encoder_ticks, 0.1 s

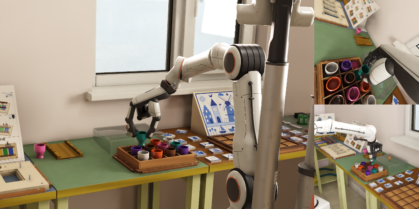R joints 27 9 99 22 63 -88, 620 -145 875, 3 2 -100, 90 43 4, 30, tips 22 41 176, 34 94 178, 8 89 178, -14 60 80, -31 59 72. Torso joints 281. Base. Camera -563 1143 1382, 64 -74 -22, -75 -66 4
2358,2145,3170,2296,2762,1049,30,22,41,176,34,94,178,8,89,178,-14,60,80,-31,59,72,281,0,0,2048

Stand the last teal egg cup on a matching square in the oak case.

2360,2147,3169,2289,2765,1048,15,22,52,174,33,88,177,8,83,175,-14,60,79,-31,59,72,281,0,0,2048
